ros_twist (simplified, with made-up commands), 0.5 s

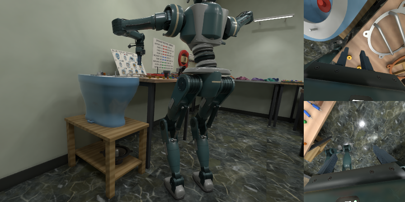R 348 -296 1025, 0 0 -100, 0 -100 0, 110. L 392 317 917, -1 0 -100, 90 -44 -1, 35. Base. Camera -878 643 846, 93 -33 -18, -33 -94 5

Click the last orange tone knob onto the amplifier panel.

right_twist: {linear: {x: 0.000, y: 0.000, z: 0.000}, angular: {x: 0.00, y: 0.00, z: 0.00}}
right_gripper: {position: 0.110}
left_twist: {linear: {x: -0.008, y: -0.238, z: 0.000}, angular: {x: 0.00, y: 0.00, z: 0.00}}
left_gripper: {position: 0.035}
cmd_vel: {linear: {x: 0.000, y: 0.000}, angular: {z: 0.000}}
